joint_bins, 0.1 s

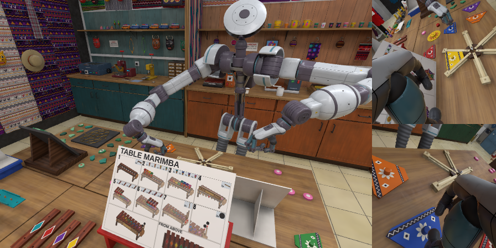R joints 62 36 -66 73 98 -94 -109, 627 -192 845, 0 1 -100, -77 64 1, 15, tips 24 33 133, 26 83 135, 8 54 93. L joints 112 95 -121 131 87 -42 -17, 421 353 1023, 0 1 -100, -65 76 1, 24, tips 24 -27 133, 25 -89 135, 9 -54 93. Torso joints 560. Base. Camera 1234 590 1536, -68 -60 -43, -66 75 1

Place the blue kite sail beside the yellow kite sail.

127 127 128 125 127 129 126 34 128 128 128 128 128 128 128 128 128 128 128 128 128 128 128 128 52 128 128 128 128 128 128 128 128 128 128 128 128 128
